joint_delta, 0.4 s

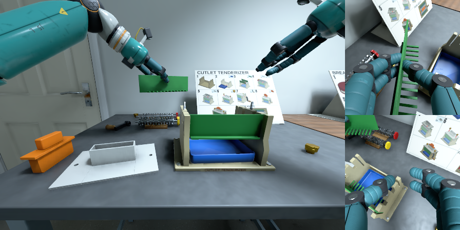R joints 62 100 -36 124 91 -45 111, 501 -267 232, 66 38 -65, 50 -87 -1, 22, tips 0 -20 146, 12 19 147, -12 19 146. L joints 72 31 -22 88 -111 73 -104, 612 -4 205, 40 -71 -58, -88 -47 -4, 0, tips 0 6 144, 12 -7 146, -12 -7 146. Torso joints 467. Base. Head -4 15. Camera 201 -6 186, 97 -6 -25, -6 -100 0

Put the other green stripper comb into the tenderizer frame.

R500501500500500501500501t500499500i500500499m500499500 L527427466473566514396500t500467476i500529482m500529482
